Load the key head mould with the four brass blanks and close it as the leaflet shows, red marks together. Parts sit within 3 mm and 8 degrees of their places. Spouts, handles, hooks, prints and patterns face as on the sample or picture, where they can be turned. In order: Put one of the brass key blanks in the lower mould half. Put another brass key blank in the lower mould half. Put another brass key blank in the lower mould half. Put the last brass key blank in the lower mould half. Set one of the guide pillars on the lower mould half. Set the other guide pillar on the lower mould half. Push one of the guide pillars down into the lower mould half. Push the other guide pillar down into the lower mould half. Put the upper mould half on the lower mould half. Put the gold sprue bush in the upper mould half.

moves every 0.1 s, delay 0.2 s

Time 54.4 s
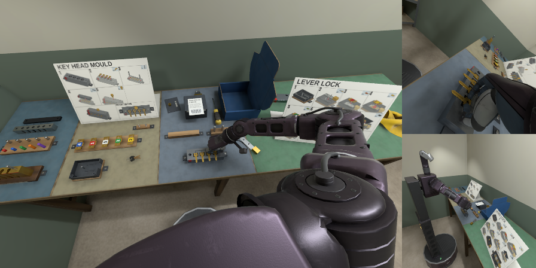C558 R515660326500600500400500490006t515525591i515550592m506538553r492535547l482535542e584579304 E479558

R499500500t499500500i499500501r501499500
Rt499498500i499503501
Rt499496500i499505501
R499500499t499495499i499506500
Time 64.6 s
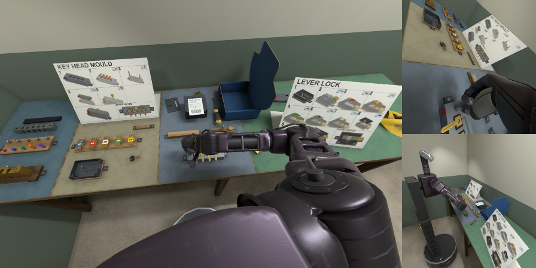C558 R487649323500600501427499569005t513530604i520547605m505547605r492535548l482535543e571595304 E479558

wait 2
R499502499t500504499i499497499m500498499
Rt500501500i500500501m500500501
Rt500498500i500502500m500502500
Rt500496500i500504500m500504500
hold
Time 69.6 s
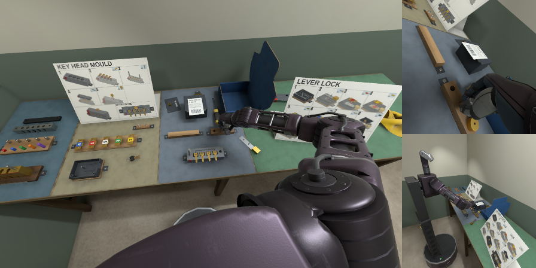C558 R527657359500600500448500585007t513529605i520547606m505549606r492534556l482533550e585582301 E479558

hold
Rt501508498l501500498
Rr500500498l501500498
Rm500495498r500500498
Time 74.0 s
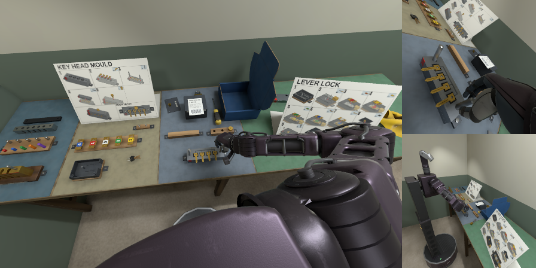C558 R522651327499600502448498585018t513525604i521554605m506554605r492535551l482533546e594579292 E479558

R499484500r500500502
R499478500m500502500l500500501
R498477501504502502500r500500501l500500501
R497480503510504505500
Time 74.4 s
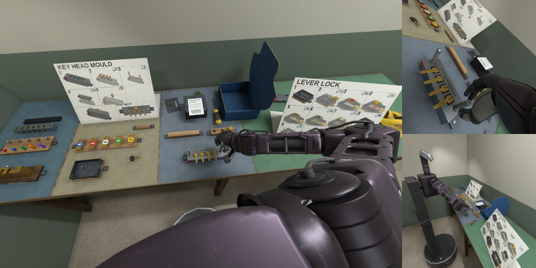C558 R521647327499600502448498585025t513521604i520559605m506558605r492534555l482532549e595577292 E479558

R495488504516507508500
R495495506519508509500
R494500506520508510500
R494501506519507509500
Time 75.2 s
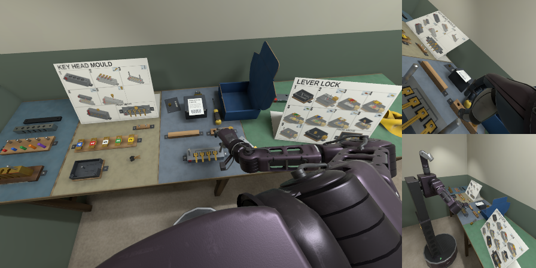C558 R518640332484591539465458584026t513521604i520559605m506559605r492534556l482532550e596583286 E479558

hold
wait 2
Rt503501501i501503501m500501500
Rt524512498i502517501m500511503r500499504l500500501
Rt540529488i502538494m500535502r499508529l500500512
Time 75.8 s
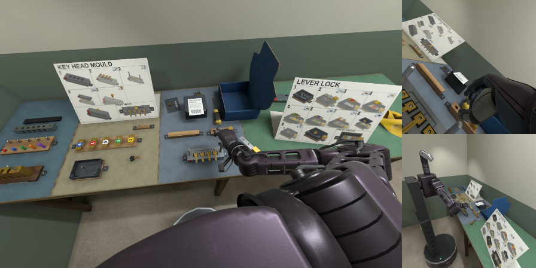C558 R518640333483588544468453582026t513521604i520559605m506559605r492534556l482532550e595586285 E479558

Rt540545473i502553479m499551494r495543545l494519534
Rt518552463i501542478m498556479r494581527l486554531
Rt496543466i500522485m498537479r495581499l484566512
Rt490525480i500508493r497551481l487551492
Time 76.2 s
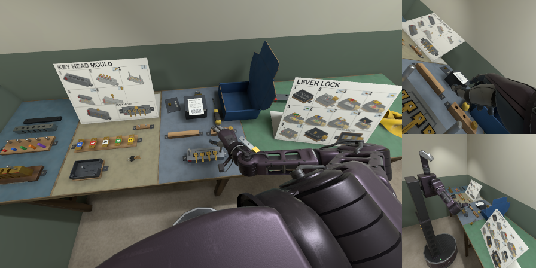C558 R518640333483588544468453582037t557553589i522604596m505600606r490553595l481538574e595586285 E479558

Rt494510491i500505495m500506494l495525486
Rt495504497m500503497r500504495l500509492
R499506500t496502501
R499517500t496501501l501502498e496507500
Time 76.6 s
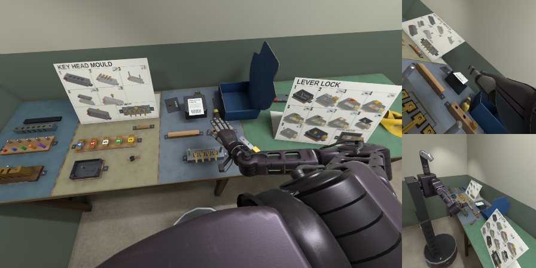C558 R518640333483588544468453582025t551586562i522619583m504628587r485621583l465601575e595586285 E479558

R500530500r500499500
R500538500r500502497
R500539499l500501498
R499534499l500501498
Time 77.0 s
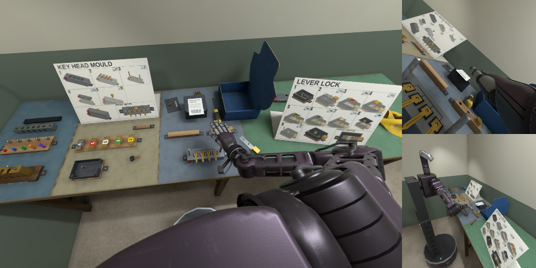C558 R518648333483588544468453582025t547587563i523620581m504629586r486618586l467603572e593588284 E479558

R499526499
R499520500l500501499
R499515500
R498513501
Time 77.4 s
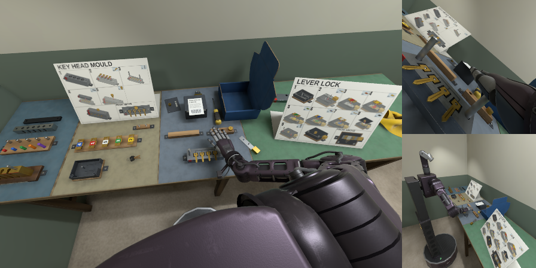C558 R518660333483588544468453582025t547587563i523620581m504629586r486619586l467603573e589596282 E479558

R499516500l499501498
R498515500
R499518500
R499520500l500501499e493509499
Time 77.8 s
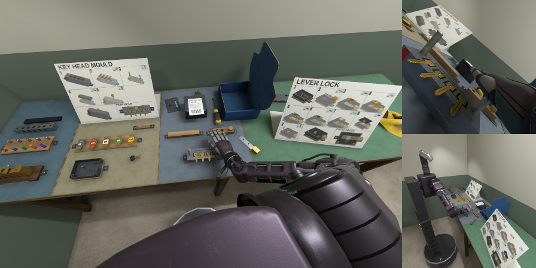C558 R518663334483588544468453582025t547587563i523620581m504629586r486619586l466603572e588598282 E479558

R499521501
R499521500
R499518499l500501498
hold
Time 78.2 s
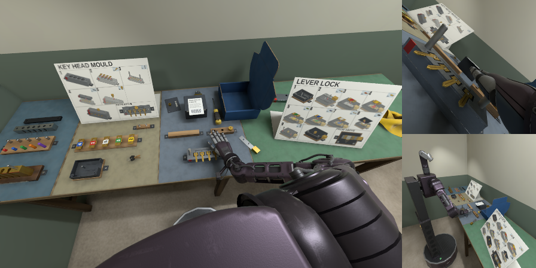C558 R518667334483588544467453582025t547587563i523620581m504629586r486619586l466603572e586600282 E479558

hold
Rl500501499
hold
R500512499
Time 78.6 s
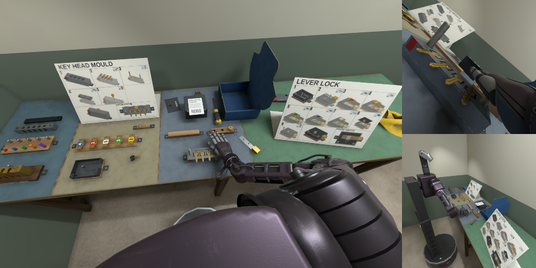C558 R518668334483589543467454582025t547587563i523620581m504629586r486619586l467603573e586600282 E479558

R500502499l500501498
R499489499
R497473499
R493460498l500501499
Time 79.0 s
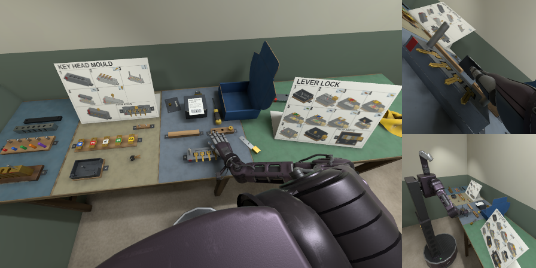C558 R518667333484589542467455583025t547587563i523620581m504629586r486619586l467604571e586600282 E479558

R476465495e498496507
R457476494l500501499e481514508
R442489494l499501498e466529507
R438496494e458534505
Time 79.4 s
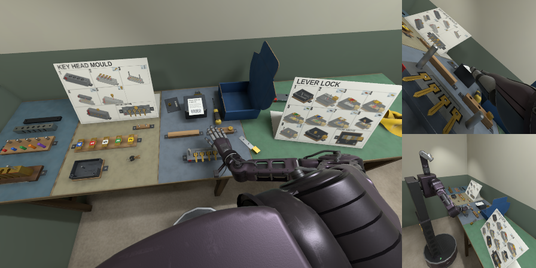C558 R513655332483588544468453582025t547587563i522620581m504629586r486619585l467604571e588596283 E479558

R439500493e453533504
R443503492l500501499e453529502
R461512494l500501499
R480521497
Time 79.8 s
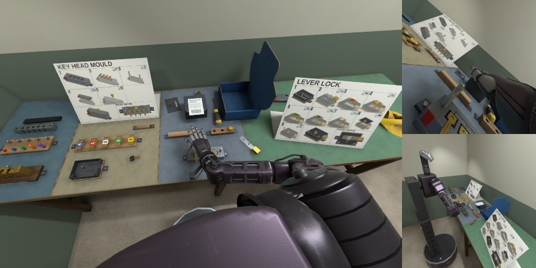C558 R490654330483588544468453582025t547587563i522620581m504629586r486619585l466603572e574608285 E479558

R494523499l500501498
R499519500
R499515500
R500514500l500501499
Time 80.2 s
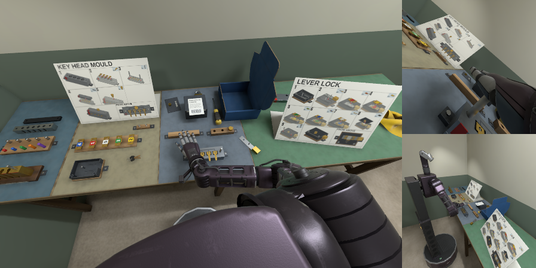C558 R483661329483588544468453582025t547587563i522620581m504629586r486619585l466604571e564614283 E479558

R500516500l500501499
R501518501
R501521501l500501498
R501523501
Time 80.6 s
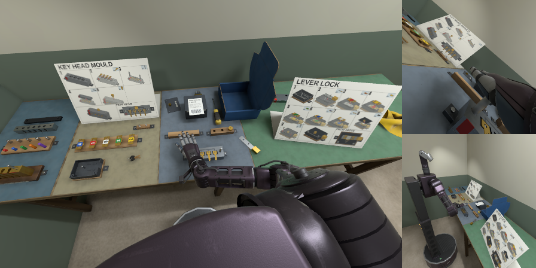C558 R482663330483588544468453582025t547587563i522620581m504629586r486619585l467604571e562615284 E479558

R500523500
R500522500l500501499
R500518500l499501499
hold
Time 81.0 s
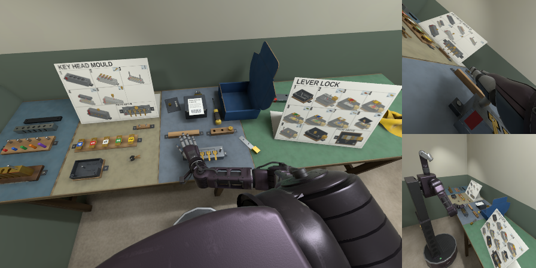C558 R482667330483588543467453582025t547587563i522620581m504629586r486619585l467603572e561616283 E479558

Rl499501498
Rl500501499
hold
R501508500
R501497500e504498502
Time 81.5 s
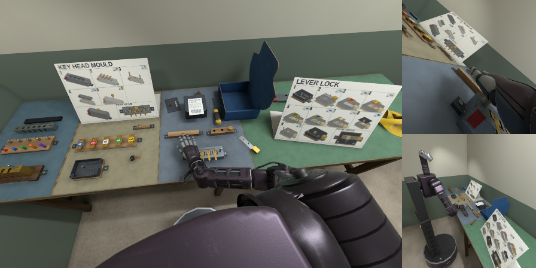C558 R482668330483589543467454582025t547587563i522620581m504629586r486619585l466604571e560616283 E479558

R501483500e508495505
R500468501r500499500e510492507
R500458500r499502497e511490508
R501454500501501500500
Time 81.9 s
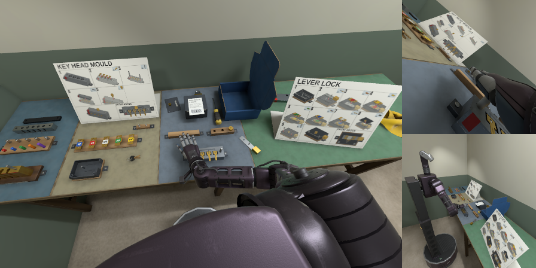C558 R483664329483589543467454583025t547587563i522620581m504629586r486619585l466604570e562615283 E479558

R506454502498502499500
R513452506494505498500e511492504
R516458508493506497500r500503496e509496498
R515467507494506498500e504501494
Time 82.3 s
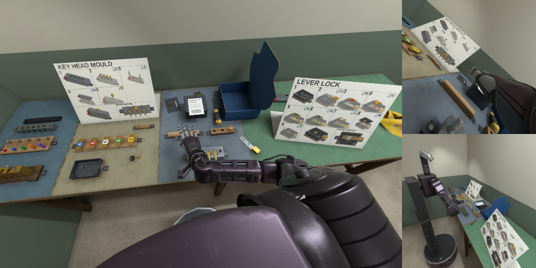C558 R484647330484589542469455584025t547587563i522620581m504629586r485619586l466604570e566612286 E479558

R510480504496504498500e501502495
R504490502
hold
hold
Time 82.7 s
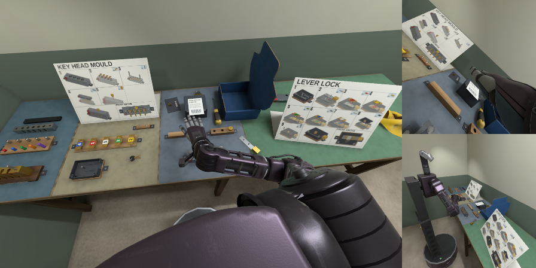C558 R490635332489593536474462589025t547587563i522620581m504629586r485619585l466604570e568611285 E479558

hold
hold
hold
R499501500
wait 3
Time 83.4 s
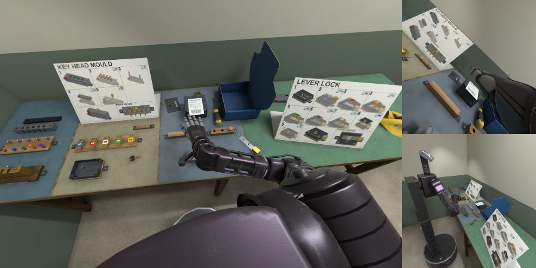C558 R490635332490593536474462589025t547587563i522620581m504629586r485619585l466604570e568611285 E479558

Rt503499501i500499502l500500499
Rt516484510i499492509m500495505r500496503l500499501
Rt518460525i498482516m501484512r502461516l502482514
Rt500436537i498475519m501471517r505425500l509448513
Rt464423534i498476515m501470514r506423468l514433488
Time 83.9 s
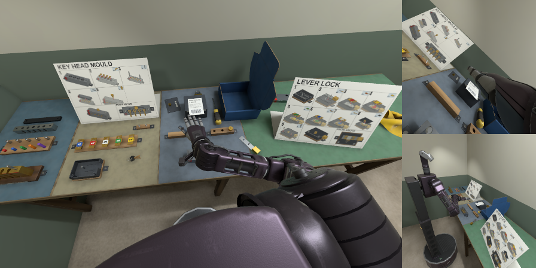C558 R490635332490593536474462589029t555580567i522617586m504626589r486616589l467603573e568611285 E479558

Rt451437519m501476507r504454454l512448466
Rt463461504l510478468
Rt483481497
Rt491493498r500500496l502500495
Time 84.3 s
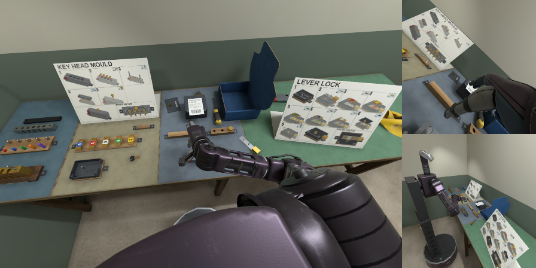C558 R490635332490593536474462589078t526501606i520591604m505593605r491534562l480533560e568611285 E479558

R500500500l501501497
R503501502499500499500l500500498
R510503506498501498500t499500500l500500499e509492506
R519505511497501496500l500500499e516485511
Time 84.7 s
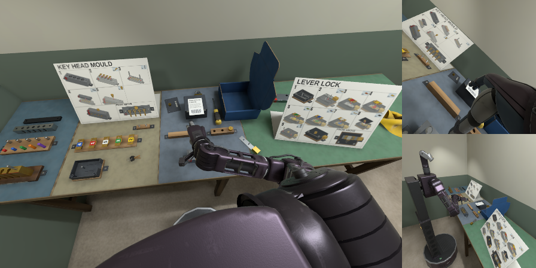C558 R490635332490593536474462589081t513489603i520589604m505590605r492534555l482533551e568611285 E479558

R529506516495502495500e523477514
R540505520494503493500e528469516
R551502524492506492500e533460517
R561497526491509491500e536452516
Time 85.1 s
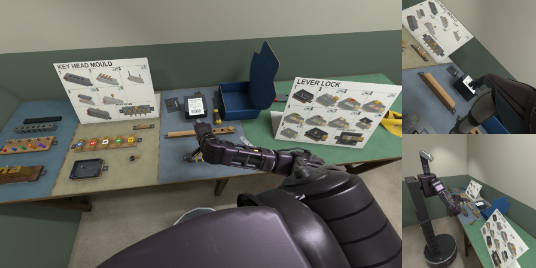C558 R499637337495595532474468591081t513489603i520589604m505590605r492534555l482533550e573606288 E479558

R570490527491513491500e538445513
R580482527491516492500e539438507
R586474524491520493500e538433500
R589465518491524495500e535431492
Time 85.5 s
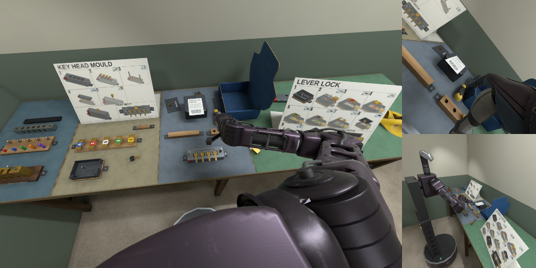C558 R523636346509598520483481597081t513489603i520589604m505590605r492534555l482533550e586589294 E479558

R590457511492527497500e532430483
R587450503494529500500
R581447495497530502500
R574445489499531504500e517440463
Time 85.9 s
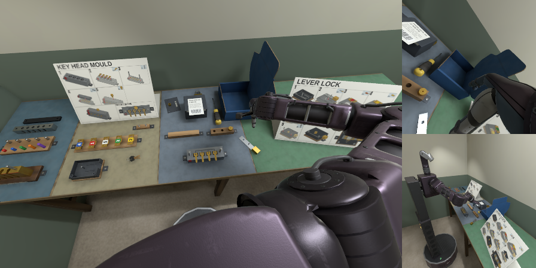C558 R558622352518598505514493599081t513489603i520589604m505590605r492534555l482533550e600563292 E479558

R565447483500530506500e512448460
R556450480501528507500e508456459
R546456478502525507500e504464462
R535463479503521507500
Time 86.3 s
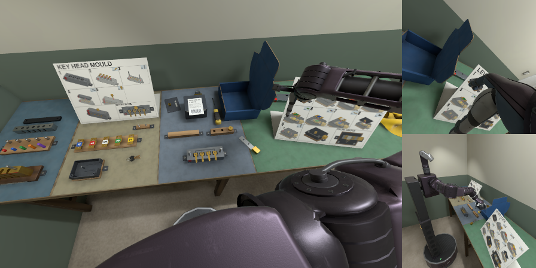C558 R585602348511599497551497586081t513489603i520589604m505590605r492534555l482533550e607540278 E479558

R525471482503516506500
R517479487502512504500
R509488492501507502500
R503495497500503501500
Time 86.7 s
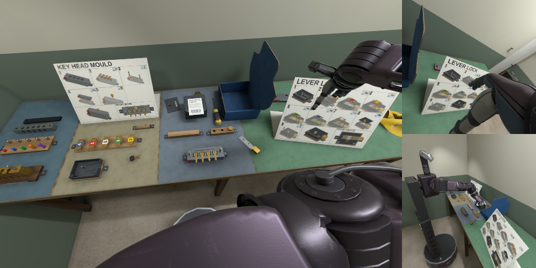C558 R598588340501600500572499569081t513489603i520589604m505590605r492534555l482533550e608528265 E479558

R500499499
hold
hold
hold
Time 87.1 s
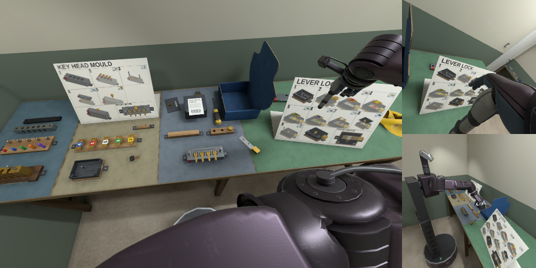C558 R600586339500600500575500566081t513489603i520589604m505590605r492534555l482533550e607526262 E479558

B499499501
B497495504
B495489509
B493483514
B490478519
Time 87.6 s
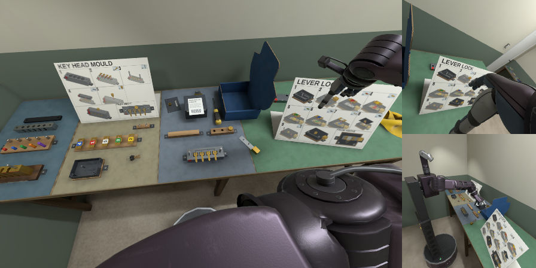C558 R601586339500600500575500566081t513489603i520589604m505590605r492534555l482533550e608526261 E479558

B487473524
B484467528
B483462532
B481457536
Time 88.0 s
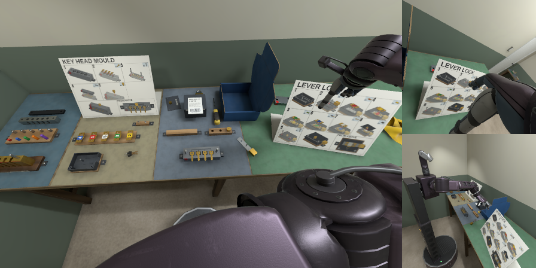C558 R601586339500600500575500566081t513489603i520589604m505590605r492534555l482533550e607526261 E479558

B479453540
R499500501 B477449543
B477447545
B476444547
